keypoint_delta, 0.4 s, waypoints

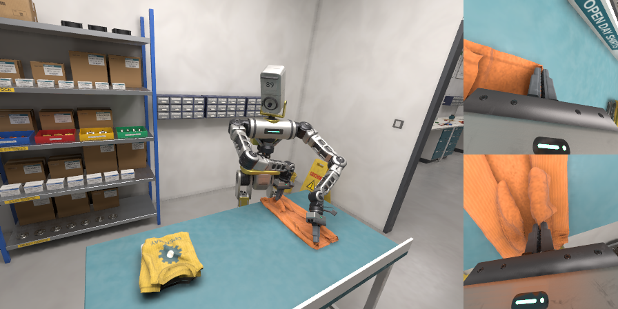R 338 699 1206, -17 98 -9, -86 -19 -48, 4. L 463 719 877, -8 73 -68, -77 -48 -43, 3. Base. Camera 1555, 3 34 94, 100 -8 0

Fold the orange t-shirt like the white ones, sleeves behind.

R509521506494498495502499499 L508511502494497499486494495 B500500500
